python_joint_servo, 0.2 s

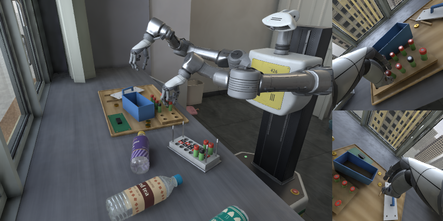R joints 58 82 -28 113 77 -86 43, 628 -417 205, 0 0 -100, 100 0 0, 22, tips 15 31 134, 26 69 135, 7 69 135, -11 43 72. L joints 97 14 -77 103 58 -91 102, 558 -205 65, 0 0 -100, -99 13 0, 22, tips 15 -31 134, 25 -69 135, 7 -70 136, -11 -44 71. Torso joints 481. Base. Camera 1076 702 521, -43 -79 -43, -88 48 0
right.servo_j([1.011, 1.436, -0.493, 1.964, 1.351, -1.494, 0.742])
right.gripper.move(0.022)
right.move_thumb(0.015, 0.031, 0.134)
right.move_index(0.026, 0.069, 0.135)
right.move_middle(0.007, 0.069, 0.135)
right.move_ring(-0.011, 0.043, 0.072)
left.servo_j([1.686, 0.252, -1.352, 1.804, 1.007, -1.589, 1.779])
left.gripper.move(0.022)
left.move_thumb(0.015, -0.031, 0.134)
left.move_index(0.025, -0.069, 0.135)
left.move_middle(0.007, -0.070, 0.136)
left.move_ring(-0.011, -0.044, 0.071)
torso.move(0.481)
base.move(0.000, 0.000, 0.000)

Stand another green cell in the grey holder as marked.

right.move_index(0.026, 0.069, 0.136)
right.move_middle(0.007, 0.070, 0.135)
left.gripper.move(0.014)
left.move_thumb(0.016, -0.036, 0.134)
left.move_index(0.025, -0.064, 0.135)
left.move_middle(0.007, -0.064, 0.136)
